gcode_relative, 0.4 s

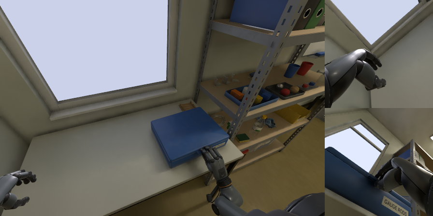R 415 -374 875, 99 0 -16, 16 0 99, 8, tips 17 38 123, 25 61 126, 6 64 126, -14 58 120. L 462 319 995, 30 -4 -95, -95 11 -30, 40, tips 16 -19 123, 26 -75 125, 6 -75 125, -15 -75 121. Base. Head -22 40. Camera 128 -32 1500, 71 -29 -64, -38 -93 0

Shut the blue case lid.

T1 G91 G1 X-0.7 Y0.4 Z0.2 A-0.2 B0.2 C0.0 S27.1
T1 M100 (thumb) -1.7 -23.3 2.9
T1 M100 (index) 1.4 19.1 1.7
T1 M100 (middle) 0.0 12.8 1.1
T1 M100 (ring) -1.0 12.2 0.5
T2 G91 G1 X0.0 Y0.0 Z0.0 A0.0 B0.0 C0.0 S40.0
